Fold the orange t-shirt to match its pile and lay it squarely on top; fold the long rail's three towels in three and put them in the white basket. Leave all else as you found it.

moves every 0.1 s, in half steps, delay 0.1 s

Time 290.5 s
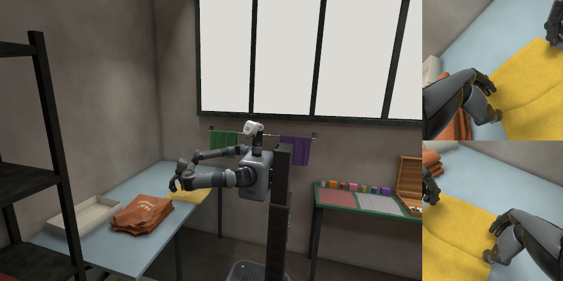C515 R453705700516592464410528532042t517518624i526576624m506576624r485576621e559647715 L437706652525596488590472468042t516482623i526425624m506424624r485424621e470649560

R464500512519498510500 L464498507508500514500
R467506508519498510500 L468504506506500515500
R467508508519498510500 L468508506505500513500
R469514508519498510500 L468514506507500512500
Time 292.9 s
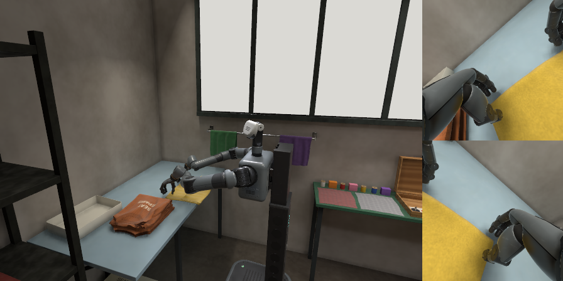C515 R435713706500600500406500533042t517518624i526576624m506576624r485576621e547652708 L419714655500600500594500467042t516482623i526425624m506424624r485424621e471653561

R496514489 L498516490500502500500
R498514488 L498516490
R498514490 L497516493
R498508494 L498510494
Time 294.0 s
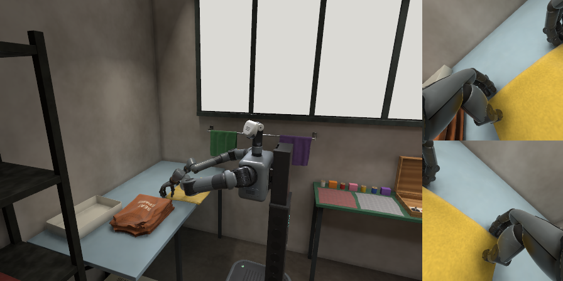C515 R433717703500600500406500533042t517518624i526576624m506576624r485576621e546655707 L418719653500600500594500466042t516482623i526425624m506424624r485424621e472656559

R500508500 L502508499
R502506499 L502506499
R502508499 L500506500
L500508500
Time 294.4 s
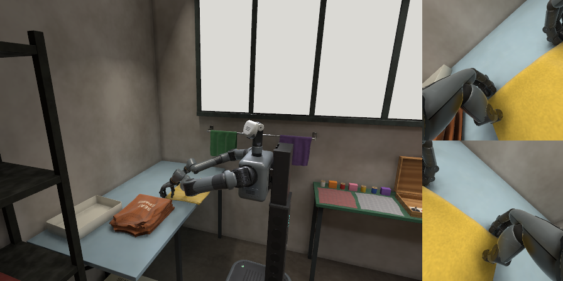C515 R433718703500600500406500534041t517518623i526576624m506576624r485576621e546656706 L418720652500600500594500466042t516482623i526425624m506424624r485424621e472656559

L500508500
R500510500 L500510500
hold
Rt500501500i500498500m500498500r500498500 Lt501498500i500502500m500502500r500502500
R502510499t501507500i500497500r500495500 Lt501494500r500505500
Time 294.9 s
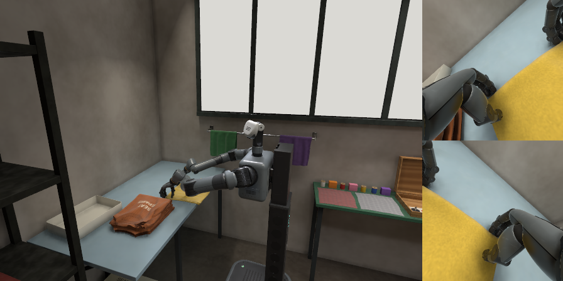C515 R434718703500600500406500534041t517518623i526576624m506576624r485576621e545656706 L418720652500600500594500466041t516482623i526425624m506424624r485424621e472657559

R504510499t501514498i500494499m500497499 L502510499t501487498i500506499m500503499
R504510499t502520496i499491499m500495499r500496500 L504510499t502481497i499509499m500505499r500504500
R504510499t502518496i499491499m500495499r500497500 L502510499t502483497i499509499m500505499r500503500
Rt501512497i499493499m500495499r500496500 L502508499t501488498i499507499m500505500r500504500
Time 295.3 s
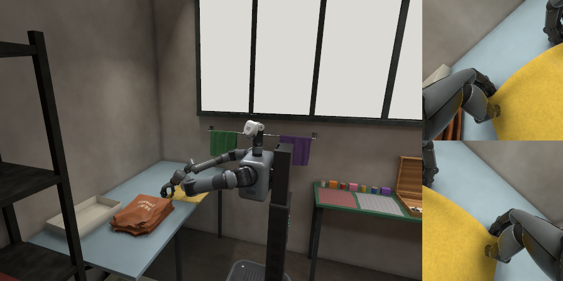C515 R434718702500600500406500533021t518532621i525568624m506572624r485571621e546656706 L419720652500600500594500466022t517469621i525432624m506428624r485429621e472657559

R504508500t500507499i500494499m500495500r500495500 L503506497t501492498i500506499m500505500r500505500
R506508500t500505499m500495500r500495500 L503506497i500505499m500505500r500505500
R506508500t500504499i500495499m500496500r500496500 L503506497t500495499i500505499m500505499r500505500
R506510500t500504499i500495499m500496499r500496500 L504508499i500505499
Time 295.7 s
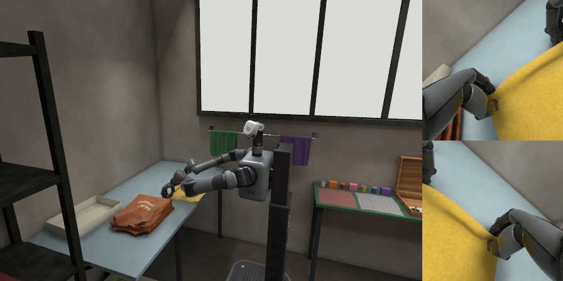C515 R435719702499600500406499533007t518541619i525562623m506566623r486565621e547656707 L420721652500600500594500466008t518460619i525437623m506434623r486435621e472657558

R506510500t500504499 Lt500495499i500505499m500503499r500503500
R506510500m500497500r500498500 L503508497i500506499m500503500r500503500
R506510500499500498500t500505499i500495499m500497500r500498500 L505508496t501495499m500503500
R506510498 L505510496i499507499m500503500r500502500
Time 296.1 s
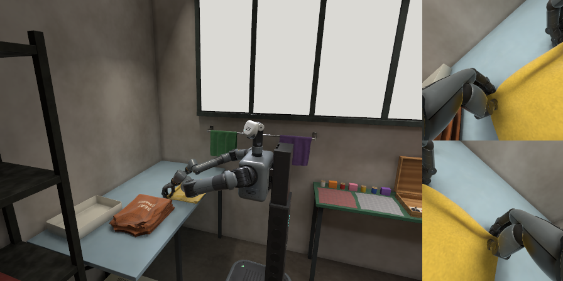C515 R436719702499600500406499533004t518542620i525562623m506564623r486562621e548656708 L420721652499600500594501466004t517458620i525438623m506437623r486439621e472657557

R506512498t500505499i500494499m500497500r500498500 L506510498t501495498i499508498m500503499r500502500
R507512497t500505498m500496499 L506510498t501494498
R508512499t500506498i499493498 L505510496m500503500r500502500
R508512499m500496499r500499500 L505510496m500503500
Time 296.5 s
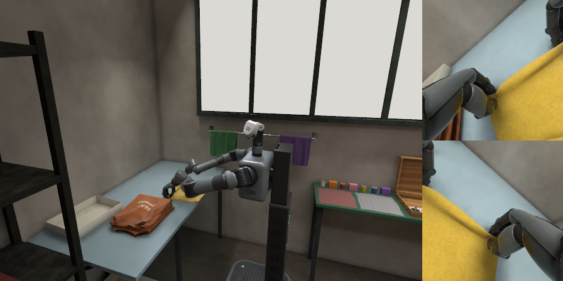C515 R437719701499600500406499533004t518542620i525562623m506563624r486560621e548656708 L421721652499600501594501466002t517458620i525439624m506438623r486441621e472657557

R508512499r500499500 L505510496i499508498
L506510498t502493498m500503499r500501500
R506512500m500496499r500499500 L506510498m500503499
R506512500 Li499508498r500501500
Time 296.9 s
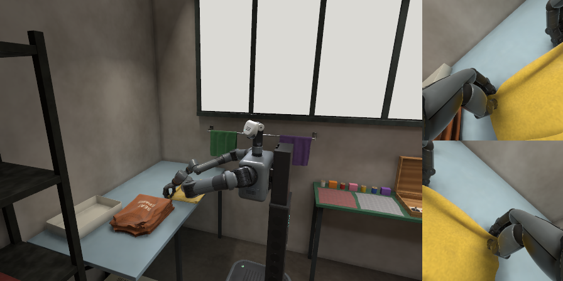C515 R437719701499600500406499533004t518542620i525561623m506563624r486559621e549656708 L422721651499600501594501466002t516458620i525439624m506439624r486442621e472658556

Ri499493498 L501512497m500504499r500501500
Rt500507498
L501512497t502492497i499509497r500501500
hold
Ri499492498r500499500 Lr500501500
R503514501m500495499
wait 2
Rt500508497
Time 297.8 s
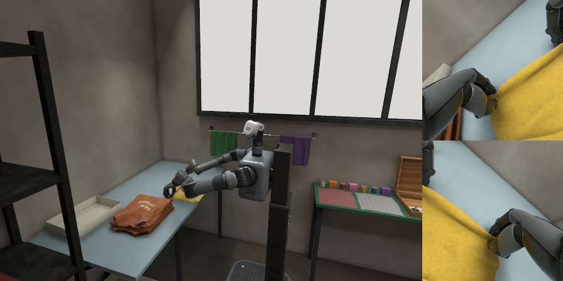C515 R438719701499600500406499533003t518542621i525561624m506562624r486558621e550656708 L422721651499600501594501466001t516458620i525440624m506440624r487444621e472658556

hold
hold
R504506500 L501502497
R504498500 L501494497
R504486500i499492498 L502480499
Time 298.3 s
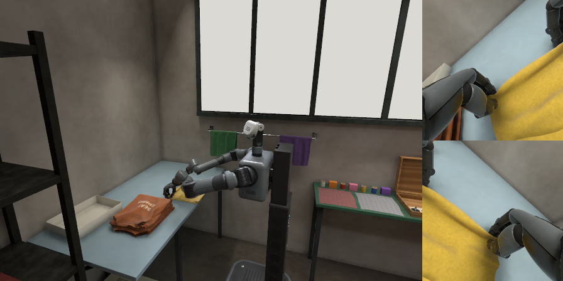C515 R438718701499600500406499533003t518542621i525561624m506562624r486558621e550656709 L422720651500600500594500466001t516458620i525440624m506440624r487444621e472658556

R506472500499500498500m500495498r500499500 L506468498
R510464498i499491497 L509462496499498498500t502491497
R514460497t501509497 L511458496
R518462495500500504500 L515460494501500504500i499509497
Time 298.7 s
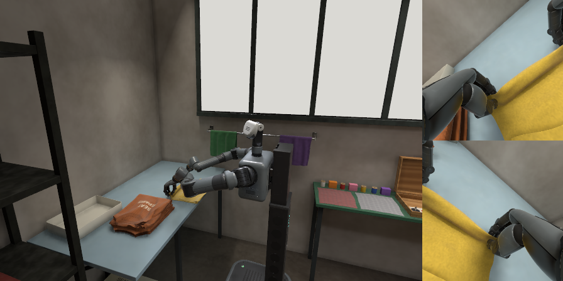C515 R440712700500600500406500533003t518542621i525561624m506562624r487557621e551654710 L424714651501600500594499467001t516458620i525440624m506440624r487444621e471655554

R522464496499500509500 L521464494504500509500m500504498
R528468494500500511500m500495498 L527468492504500511500r500501500
R531472492502500510500 L531472490505500509500e496490474
R535476491502500510500 L532478490505500509500
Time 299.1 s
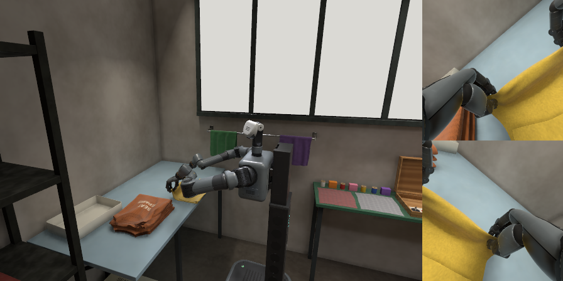C515 R445705699493600500406494534003t518542621i525561624m506562624r487557621e558651714 L429706649494600503594507467001t517458621i525440624m506440624r487444621e470653550

R535480491501498513500 L535480491504500511500
R535486491502498516500 L535486491505500513500
R533492492503500518500e549500511 L531492492506500517500
R531496492503500518500e546502508 L529496491507500519500
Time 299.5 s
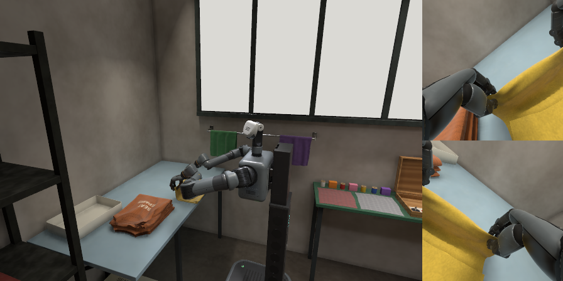C515 R452700697482598502407483533003t518542621i525561624m506562624r487557621e568650717 L436701647484598507593517467001t517458621i525440624m506440624r487445621e470653544

R531498492503500520500e547506506 L529498491507502519500
R531498492506500521500 L531498490507502519500
R531498492506498521500 L532500490509500518500
R531500492503498520500 L531500492510500520500
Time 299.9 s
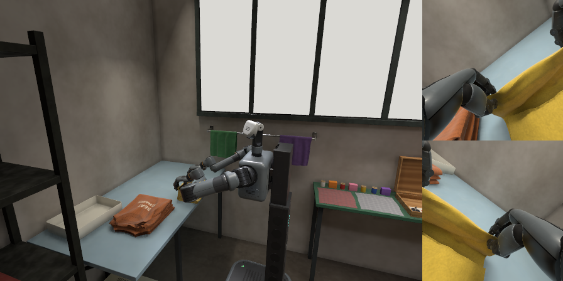C515 R458699695467594506411467532003t518542621i525561624m506562624r487557621e579651718 L442701645470595514589532468001t517458621i525440624m506440624r487445621e471656540

R531500492503500520500 L529502491508500521500
R531502492503500520500 L529502491507500519500e504512494
R529506493506498521500 L529506491507500519500e503510497
R529508493506498521500 L527508492508500521500
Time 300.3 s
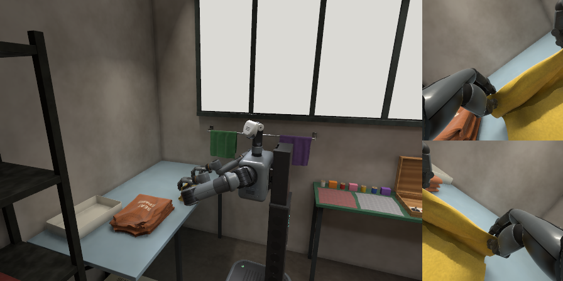C515 R465699693453588508417453529002t518542621i525561624m506562624r487557621e589655718 L448700644457588520583547471001t517457620i525440624m506440624r487445621e472659538

R528512494503500520500 L528512494508500521500
R528516494503500520500 L528514494507502519500
R528518494506498521500e539530483 L525518493507502519500
R527520492506498521500 L524520491508500521500
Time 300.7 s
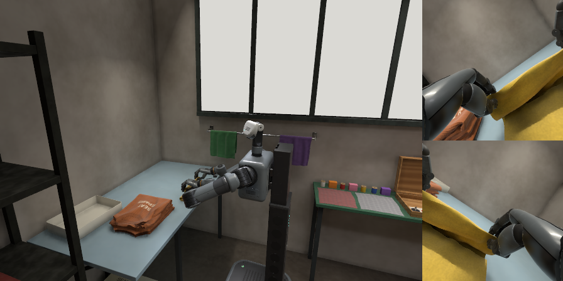C515 R471702692440579511425439527002t518543621i525561624m506562624r487557621e598661715 L454703642444579525575561473001t517457620i525440624m506440624r487445621e473663538

R525520493506498521500 L525520493508500521500
R524520495506498521500 L524520495507500519500
R522520496505498519500 L521520494507500519500
R526524494503498520500 L525522493507502519500e509518512
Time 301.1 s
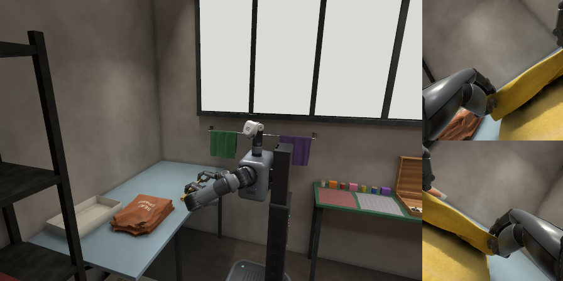C515 R476705690428568514436427522002t518543621i525561624m506562624r487557621e606668710 L459707641433568530564573478001t517457620i525440624m506440624r487445621e476668539

R529526491505498519500 L526526490507502519500e508516514
R527526492505498519500 L525526493507500519500
R521524494505498518500 L521526494506500517500
R516520496503498514500 L516520496504500511500
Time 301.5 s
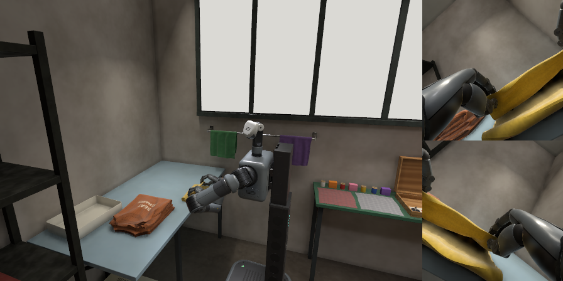C515 R482711689417554515448416518002t518543621i525561624m506562624r487557621e610673706 L464712639423554534551584482001t517457620i525440624m506440624r487445621e479674543

R509516496504498509500 L509514496504500509500
R504508499r500499500 L504508499
hold
L500500500
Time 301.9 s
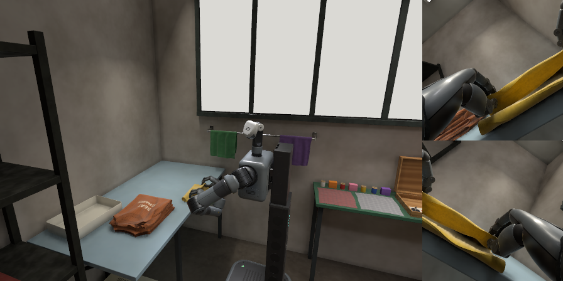C515 R483713688415550515452414516002t518543621i525561624m506562624r487556621e610674706 L466714639421550535548586483001t517457620i525440624m506440624r487445621e480676544

hold
R500498500 Lt502493498m500504499
R500494500 L498496501t501495498i499508497
R498490501t500507497i499492497 L496490501t501496499i499507498m500503499
R496488501t500502499i500494498m500497498r500502500 L496488500499500498500t501499500i500505499m500501499r500498500
R496488501497500499500t499494502i500499500m500500499r499506500 L496488500t500506502i500501500m500499500r499494500
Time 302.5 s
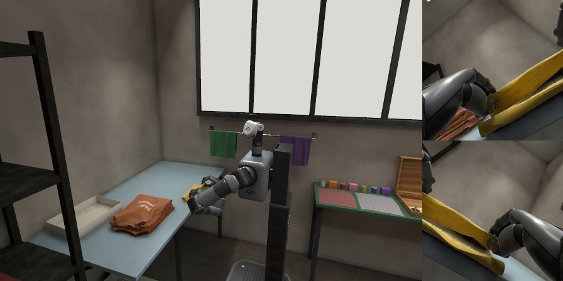C515 R483712689415551515452414517002t518543621i525561624m506562624r487556621e610673706 L465713639421551535548586483001t517457621i525440624m506440624r487445621e479676544

R496488501t499483503i501507500m500507500r499509500 L496488501t500516502i501492500m500492500r499488500
R498488501t499487503i500504501m500503501 L499490503t500511502i500497500m500497500r499494500
R497488499t499485502i501509501m500508501r499509500 L498490501499502498500t500513501i501492500m500493500r499492500
R496488500t499496500i500502500m500501500r500503500 L496488501t500504500i500498500m500498500r500498500
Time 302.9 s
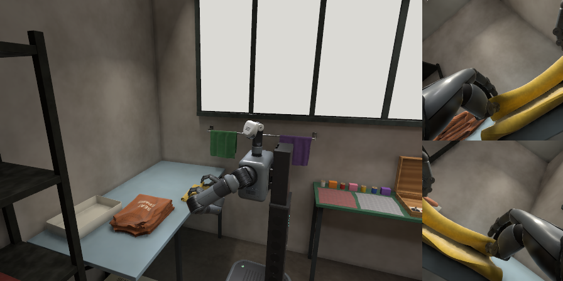C515 R482709689415551515451415517019t517530623i525565624m506566624r486564621e610672707 L464711639422552535549586483017t517469623i525436624m506435624r486436621e479674543

R496488501499502498500t500493500i501506500m500506500r499507500 L496488501t500508500i501492500m500493500r499493500
R496488501t500500499i500500499m500501500r500501500 L496488501t500502500i500497500m500498500r500498500
R496488501t500495500i501505500m500506500r499506500 L496488501t500507500i501493500m500493500r499493500
R498490501t500499500i500501500m500501500r500501500 L498490501499500498500t500503500i500498500m500498500r500497500
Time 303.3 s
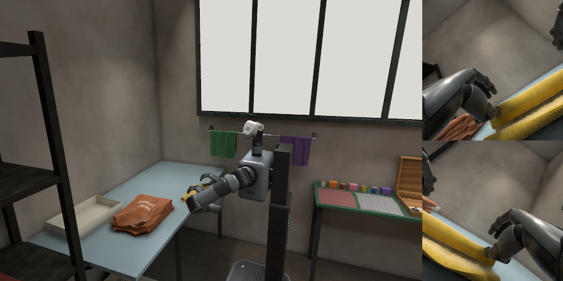C515 R481707689416552515450415518031t517523624i526570625m506570625r485570621e611672707 L464708640422552535549585482030t517476623i526430624m506430624r485430621e478673542

R504494499499500498500t500493500i501507500m500507500r499507500 L504494499t500508500i501493500m500492500r499492500e496492501
R511496496t500498500i500502500m500502500r500502500 L511496496499500498500t500503500i500498500m500498500r500498500
R519496493499500498500t500493500i501507500m500507500r499507500 L519498493499500498500t500507500i501493500m500493500r499493500
R524498491499500498500t500498500i500502500m500501500r500501500 L524498491499500496500t500502500i500498500m500498500r500498500
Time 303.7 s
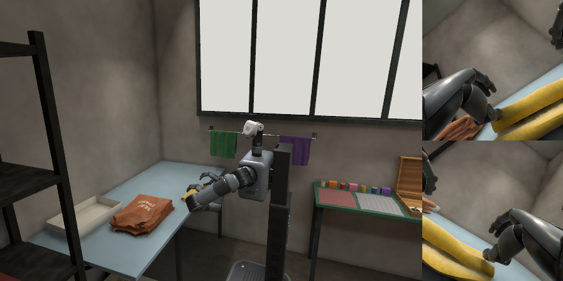C515 R482705689417553515450416518040t517519623i526575625m506575625r485575621e611670707 L465707639423553535550584482042t517482623i526424624m506424624r485424621e477672542

R528498489499500496500t500493500i501507500m500506500r499506500 L529500491499500496500t500507500i501493500m500493500r499493500
R531500490499500496500t500498500i500501500m500501500r500501500 L531500490499500496500t500502500i500498500m500498500r500498500
R531502490499500496500t500494500i500505500m500505500r500505500e517476504 L530502489499500496500t500504500i500496500m500496500r500496500
R528506489498500494500t500498500i500501500m500502500r500502500e513476506 L528506489498500494500
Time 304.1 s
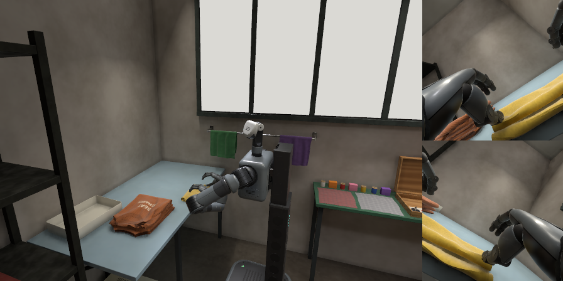C515 R488705687418555515448417519049t517514624i527580625m506580625r484580621e616666707 L471707637425556534553583481052t517487623i527419625m506419624r484419621e478674541

R526510490498500494500t500497500i500503500m500503500r500503500 L527510492498500494500e515522490
R522510491499500496500t500499500i500501500m500501500 L523510493499500496500e519528488
R517510494499500496500 L517510494499500496500e515522490
R513508495 L513508495e514518491
